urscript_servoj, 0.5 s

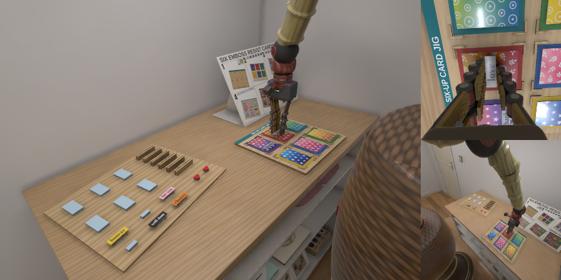R joints 35 40 44 65 0 31 58, 540 -357 39, -1 0 -100, -100 5 1, 16. Torso joints 410. Base. Camera 118 435 489, 61 -62 -49, -73 -68 -5
servoj([0.6109, 0.7025, 0.7688, 1.1299, -0.0054, 0.5462, 1.0171])
rq_move(225)
set_torso([0.410])
set_base([0.000, 0.000, 0.0000])

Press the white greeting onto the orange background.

servoj([0.6103, 0.7120, 0.7735, 1.1262, -0.0047, 0.5299, 1.0172])
rq_move(205)
set_base([0.000, 0.000, 0.0002])
